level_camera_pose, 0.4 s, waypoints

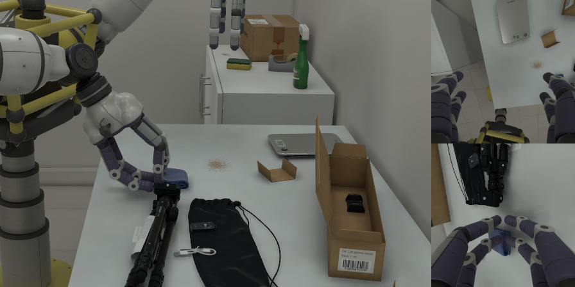R -136 680 1594, 55 84 -1, -84 55 0, 6, tips 29 -16 235, 29 16 234, -29 16 235, -29 -16 234. L 48 401 2024, 0 100 0, -9 0 -100, 202, tips 29 117 235, 29 -117 235, -29 -117 235, -29 117 235. Camera 724, 1 35 94, 100 -3 0
R466670649555584499416555500006t500500500i500500500m500500500r500500500 L512600756500600500491500400202t500500500i500500500m500500500r500500500

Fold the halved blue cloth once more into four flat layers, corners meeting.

R466663651539592500408539501040t500483500i500517500m500516499r500483500
